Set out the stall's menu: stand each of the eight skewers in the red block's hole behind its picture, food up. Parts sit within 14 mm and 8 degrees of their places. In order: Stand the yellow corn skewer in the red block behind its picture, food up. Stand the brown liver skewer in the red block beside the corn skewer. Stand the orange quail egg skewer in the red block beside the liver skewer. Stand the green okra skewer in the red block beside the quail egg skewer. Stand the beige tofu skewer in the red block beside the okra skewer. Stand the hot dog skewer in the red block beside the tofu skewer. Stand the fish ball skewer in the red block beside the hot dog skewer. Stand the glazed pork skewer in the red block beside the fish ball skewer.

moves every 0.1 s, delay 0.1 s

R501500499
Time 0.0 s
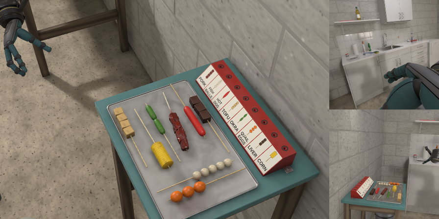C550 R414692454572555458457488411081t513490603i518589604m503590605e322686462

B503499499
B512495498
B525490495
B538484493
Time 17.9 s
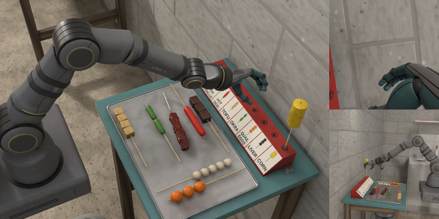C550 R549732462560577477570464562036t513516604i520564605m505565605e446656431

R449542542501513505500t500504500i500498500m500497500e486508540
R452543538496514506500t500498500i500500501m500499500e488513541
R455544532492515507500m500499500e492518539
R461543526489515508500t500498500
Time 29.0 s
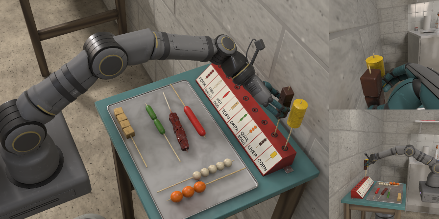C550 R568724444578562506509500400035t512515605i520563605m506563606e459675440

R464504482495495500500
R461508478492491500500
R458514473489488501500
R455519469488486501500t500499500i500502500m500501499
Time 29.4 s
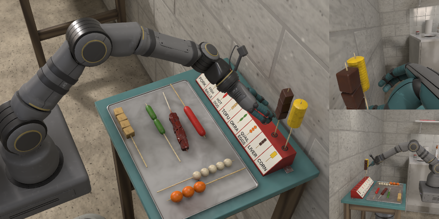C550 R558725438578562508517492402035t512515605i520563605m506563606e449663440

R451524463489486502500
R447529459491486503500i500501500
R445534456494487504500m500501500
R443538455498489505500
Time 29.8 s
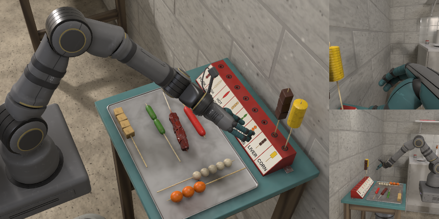C550 R542734426575565513532482407037t512514605i520565605m506564605e441655437

R443542456502491505500
R443545457507493505500
R447547461511495506500
R453546467514497506500
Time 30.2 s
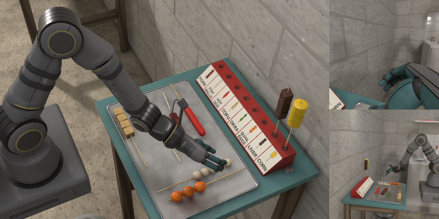C550 R521749411570568524541490409038t512514605i520565605m506565605e441653431

R464540476512498505500
R474533485509499503500
R486521493
hold
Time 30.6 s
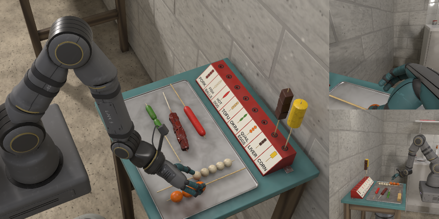C550 R513759406567567531542500409038t512514605i520565605m506565605e447656427

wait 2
R500500500
hold
R499502499
R497507499
R494514497
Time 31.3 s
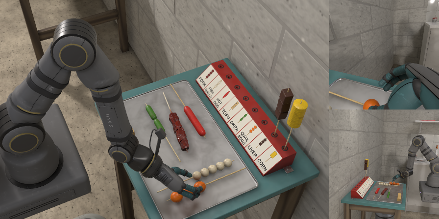C550 R512760406567567532542500409038t512514605i520565605m506565605e448657427

R492521497
R492523496
R493521497
R495515497500501500500
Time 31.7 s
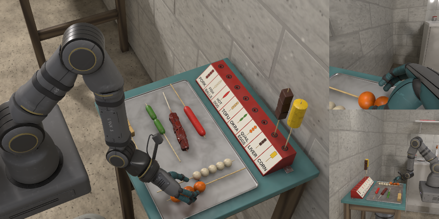C550 R510767405567567532542500409038t512514605i520565605m506565605e454662428

hold
hold
hold
Rt500505500i500495500m500496500
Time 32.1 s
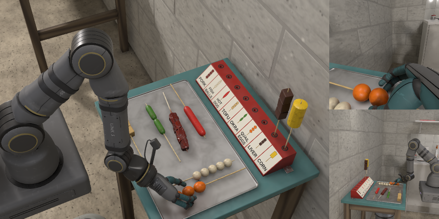C550 R509769405567567531542500409038t512514605i520565605m506565605e455664428

R501500500
Rt500505500i500495500m500495500
Rt500505500i500495500m500496500
Ri500495500m500496500
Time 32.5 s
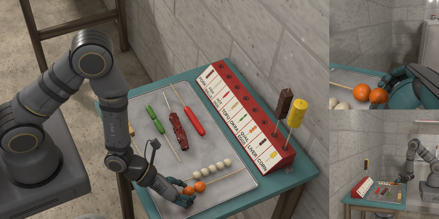C550 R509769405567567531542500409028t512519605i520559605m506560605e455664429

R500500500t500501500i500499500m499500500
Rt501506498i499498499m500498499
Rt501507498
Rt501508498i499496499m500496499
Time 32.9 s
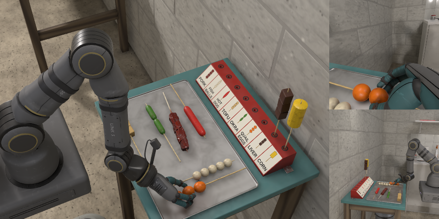C550 R509769405567567531542500409026t513520604i520558605m506559605e455664429

Rt500507499
hold
hold
R503492501
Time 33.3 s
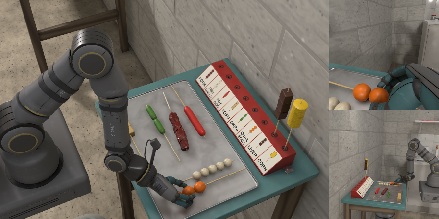C550 R509769405567567531542500409026t513520604i520558605m506559605e455664429

R506483504500499500500
R514467509497497500500
R520454516494493502500
R526446523486485504500
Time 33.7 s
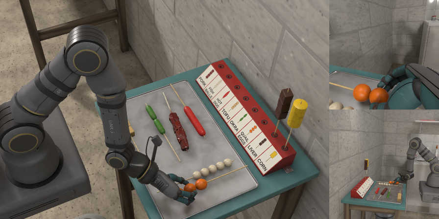C550 R511763406567568531543499410026t512520604i520558605m505559605e449657428

R529443528478476505500
R530445532472469506500
R531447534469466505500
R532448538467465505500
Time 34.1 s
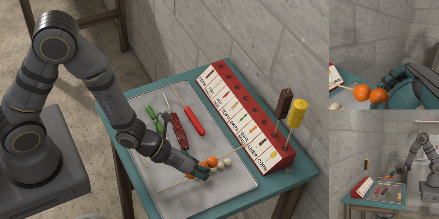C550 R520746415555578530565483426026t512520604i520558605m505559605e434648425

R533450540467465504500
R534452543466464503500
R535454545466464502500
R536457545466464501500
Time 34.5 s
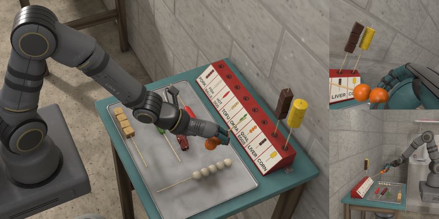C550 R530731428541590517588466466026t512520605i520558605m505559605e429646425

R537460545466465500500
R537464544466466499500
R537469542465466498500
R537474539465467498500
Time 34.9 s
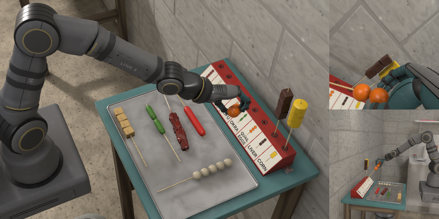C550 R542718441537593497592463515026t512520605i520558605m505559605e433648428

R536479535465468498500
R536483531464469498500
R536488528464469497500
R536493523466472497500
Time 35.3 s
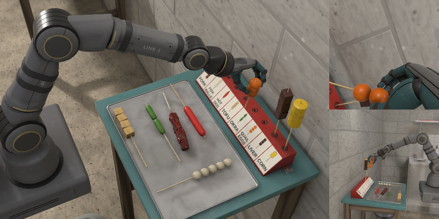C550 R553711452544586475578477559026t512520605i520558605m505559605e443653428

R535498518471476497500
R530501511479484498500
R524503506488490498500
R515502503
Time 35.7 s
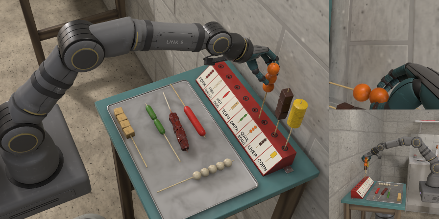C550 R565710457554575462560498580026t512520605i520558605m505559605e453661429

hold
hold
R500499500500500500500
hold
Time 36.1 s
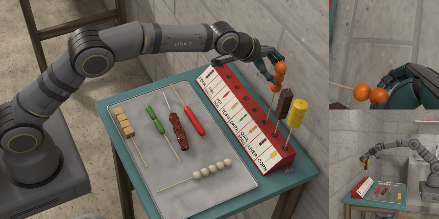C550 R567711458555574461558500582026t512520605i520558605m505559605e455663429

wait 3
R499503501500500501500
R499507502
R499510502501500501500
R499511501
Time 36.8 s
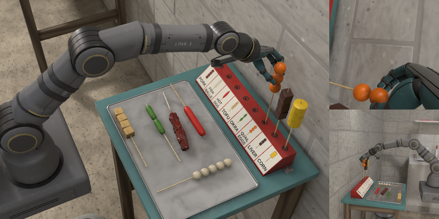C550 R567713458555574461558500582026t512520605i520558605m505559605e455664429

R499508500
hold
R500502500
hold
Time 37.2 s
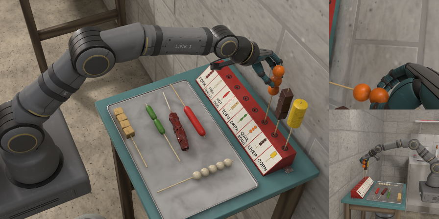C550 R567715459554575462558500582026t512520605i520558605m505559605e455664429

hold
hold
R500504499
R500509499
R500515499t499507499i500497500
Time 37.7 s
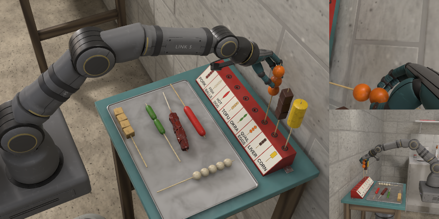C550 R567717459554575462558500582026t512520605i520558605m505559605e455664429

R500518500
R500519500
R500517499
R500513499
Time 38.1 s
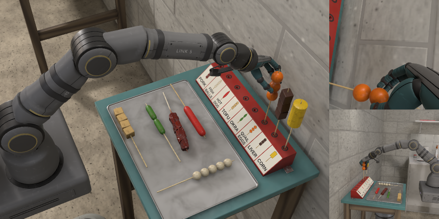C550 R567722459554575462558500582026t512520605i520558606m505559605e456665430

R500509499t500505499i500498499m500497499
Rt500502500i500499500m500499500
Rt500499500i500501500m500501500
Rt500499500i500502500m500502500
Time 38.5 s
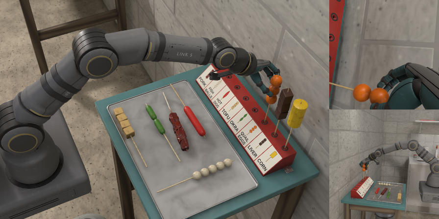C550 R567724459555575462558500582027t511519605i520558606m505560605e456666431

Rt500498500i500502500m500502500
Rt500498500i500503500m500503500
Rt500495500i500506500m500505500
Rt501496500i500505500m500503500
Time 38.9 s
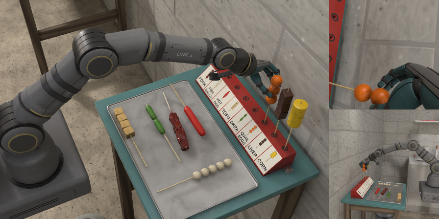C550 R567724459554575462558500582034t511516605i520562606m506563605e456666431

hold
hold
Ri500499500
Ri500499500
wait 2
R493498503
R485496507501500500500
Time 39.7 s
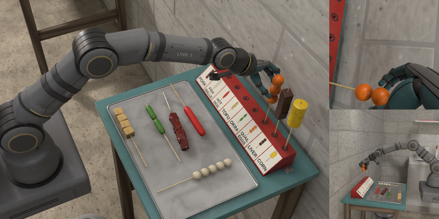C550 R567724459554575462558500582038t512514605i520564606m506565605e456666431

R473497510505500500500
R464500511510500500500
R455506510517500499500
R448511510522500499500
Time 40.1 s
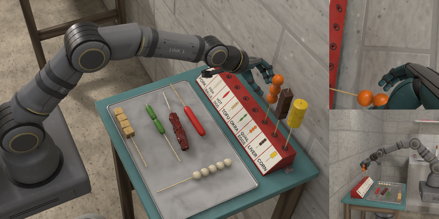C550 R557724462555577469558492581038t512514605i520564606m506565605e449659430

R440516509523502500500
R434521509521504501500t501504500i500496500m500497500
R428525509516506503500t501506500i500494500m500495500
R426529508512509504500m500495500
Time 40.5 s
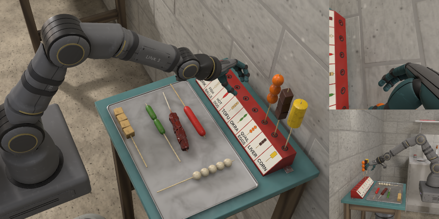C550 R540729466555582485559475576035t512515605i520562606m506563605e439651426

R428531506507511505500t500504499m500498499
R431532504503513505500t500507498i499496499m500497499
R437533502498514505500t500501500i500500499m500499500
R442532501495516505500i500501500
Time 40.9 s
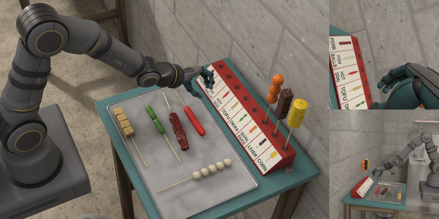C550 R516739468550586486569471567023t513522604i520557605m506559605e429647430

R447533500492517505500
R452533499489518505500
R457533498487519505500
R462532497486519504500
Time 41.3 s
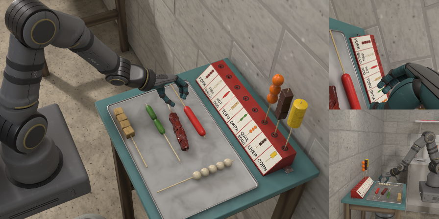C550 R498750468540586468582481553026t513520605i520559605m506559605e425649438

R470530496489515503500
R478526496492511502500
R487517496
R494509498498503501500
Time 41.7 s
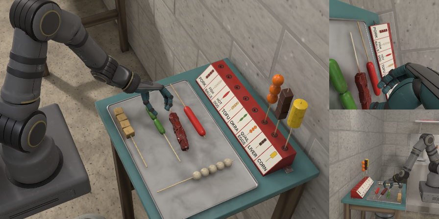C550 R489759467533582454590489543026t513520605i520559605m506559605e426653446

hold
hold
hold
R500505500
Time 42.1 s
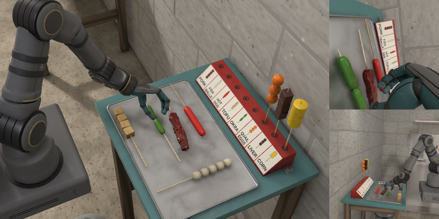C550 R488760467532582453590489542026t513520605i520559605m506559605e426654447

R499512500
R499520500
R499525500500499500500
R500525500
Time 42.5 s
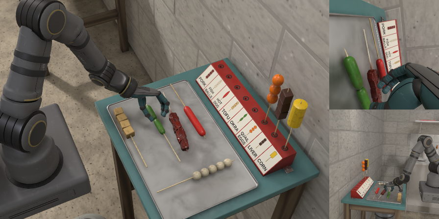C550 R488765467532582453590489542026t513520605i520559605m506559605e427657451

R500521500
R500513500
hold
hold
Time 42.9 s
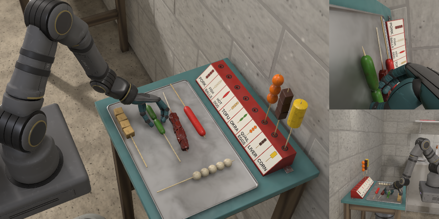C550 R488770467532582453590489543026t513520605i520559605m506559605e429660454

Rt500503500i500497500m500498500
Rt500505500i500495500m500495500
R501500499t500505500i500495500
Rt500505500i500494500m500495500
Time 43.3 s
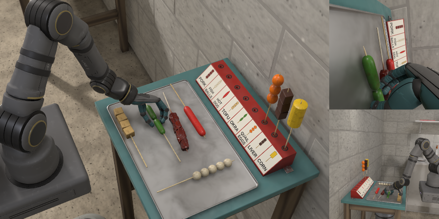C550 R488770467532582453590489543018t513524605i520555605m506555605e429660454

Rt500505500i500494500m500495500
Rt499500500i500499500m500495500
Rt500503499i499497499m500499500
Rt501508498i499496499m500499499
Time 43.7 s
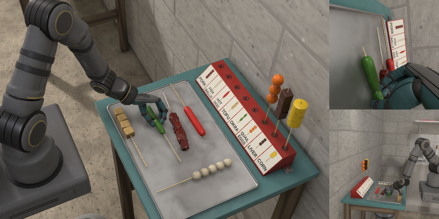C550 R488770467532582453590489543015t513525605i520552606m506552606e429660454

hold
Rt501509498i500495499m500497499
Rt501508498
hold
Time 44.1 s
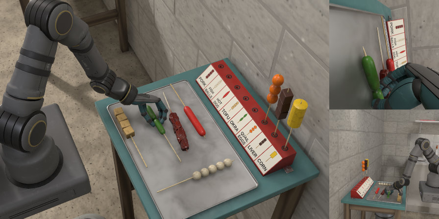C550 R488770467532582453590489543013t513526605i521552606m506552605e429660454

hold
R502491500
R505480500501501500500
R514463500504506497500
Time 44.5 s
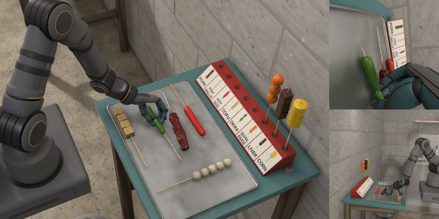C550 R488768467532582453590489543013t513526605i521552606m506552606e429659453

R523451500509513493500
R531446501516522487500
R536447501522529482500
R540449501526532479500
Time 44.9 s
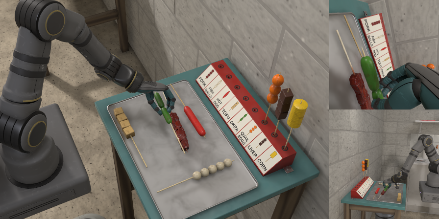C550 R496753468533585459594474522013t513526605i521552606m506552606e427653446

R544451501528533478500
R548452501530532477500
R551455501531531476500
R553458501532530476500
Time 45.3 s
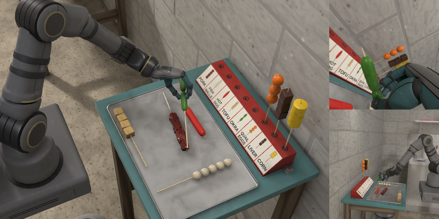C550 R511737469542587473585452477013t513526605i521552606m506552606e429654446

R555460500533528476500
R556463500534527477500
R557467500535526477500
R556472499536525478500
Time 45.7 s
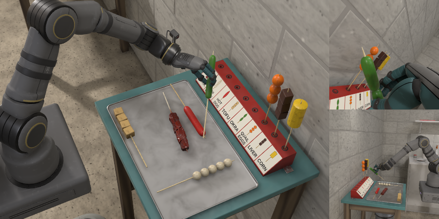C550 R529725469558581489557450435013t513526605i521552606m506552606e434658448

R555476499536525479500
R553481498538524480500
R551486498538523481500
R547492497535520484500
